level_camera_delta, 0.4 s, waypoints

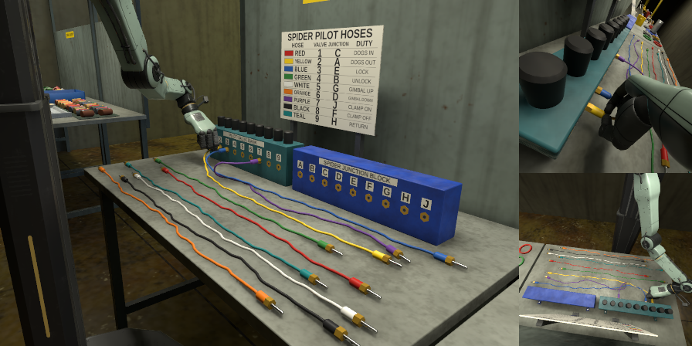R -195 364 1503, 10 99 14, 60 5 -80, 0, tips 22 51 129, 24 70 131, 8 52 79, -13 49 71. Base. Camera 415, 0 29 96, 100 0 0

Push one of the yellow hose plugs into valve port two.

R512499510501500500500t504518488i504481489m500502496r500503497 B500500500
